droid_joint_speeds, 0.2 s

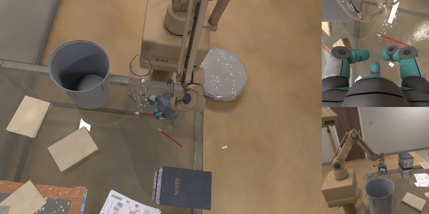R joints -6 40 149 -35 100 -70, 509 -78 155, -12 -58 -80, 27 76 -59, 28, tips 0 -24 110, 21 12 110, -21 12 110. Torso joints 91. Camera 844 -151 1057, -34 10 -93, -8 99 14

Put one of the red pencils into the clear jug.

[-0.24, 0.54, 0.52, 0.09, 0.17, 0.00, 0.79, 0.000, 0.000, 0.000, 0.000, 0.000, 0.000, 0.000, 0.000, 0.000, 0.000]
